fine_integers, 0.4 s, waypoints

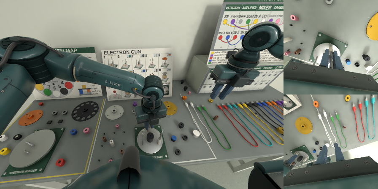R 375 -334 191, 0 0 -100, -15 -99 0, 23. L 336 -59 70, 0 0 -100, 19 -98 0, 14. Base. Camera 112 -7 464, 73 -6 -68, -9 -100 0
37461,-33426,19071,-31285,2429,-8,2341,33612,-5913,7047,31235,3053,1,1352,0,0,0

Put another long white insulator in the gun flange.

37464,-33410,19025,-31287,2428,2,2341,33644,-5933,6771,31223,3050,22,2431,0,3,0
